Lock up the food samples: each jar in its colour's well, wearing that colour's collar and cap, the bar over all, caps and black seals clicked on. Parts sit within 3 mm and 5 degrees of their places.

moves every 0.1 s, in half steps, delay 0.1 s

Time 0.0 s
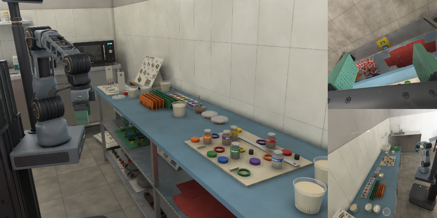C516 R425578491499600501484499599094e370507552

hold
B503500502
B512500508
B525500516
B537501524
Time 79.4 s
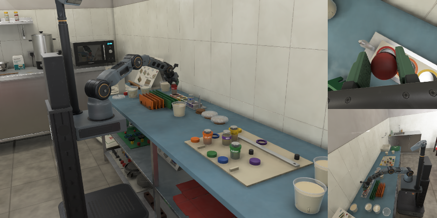C516 R514615795530573561590499457043e447557701

hold
hold
R502500501
R508502509
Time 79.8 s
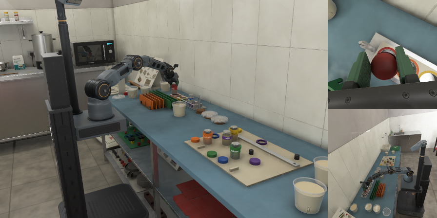C516 R514616795530573561590499456043e447557701

R511506515
R511514515
R506520511502500501500
R503524505
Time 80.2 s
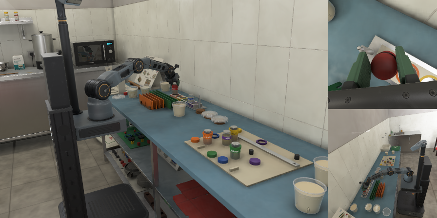C516 R516618798530573561590500456043e449565703

R502526501
R500522500
R500520500
R500510500
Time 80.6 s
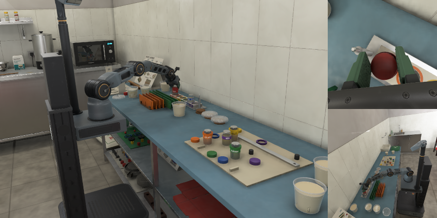C516 R516623799530573562590500456043e449568704

hold
hold
R500502500500500500510
R500502500500500500507
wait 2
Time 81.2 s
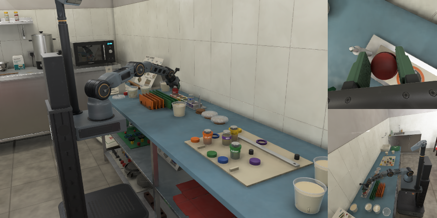C516 R516624799530573562590500456045e449568704

hold
hold
R500492500
R500480500
R502470489500502500500
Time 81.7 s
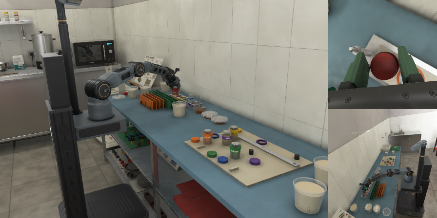C516 R516623799530573562590500456050e449567704

R502466470497504500500
R504470443496506502510
R507480416495508503500
R510488397495510503500
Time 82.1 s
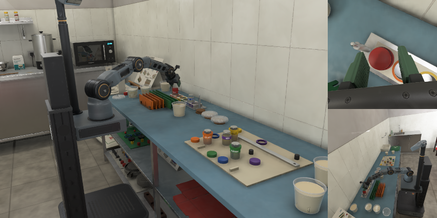C516 R517617790531574559589500453050e448552698

R509492392495512503500
R509496392495514503500
R511498390495514503500
R511498390493514505500
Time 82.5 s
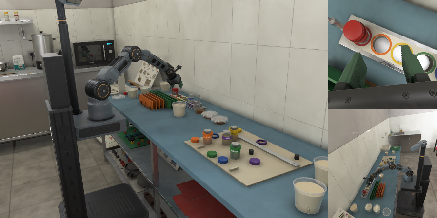C516 R519615767535577554584500445060e446537687

R511496390493516505500
R511498390495516503500
R511498390496516505500
R511498390496518505500
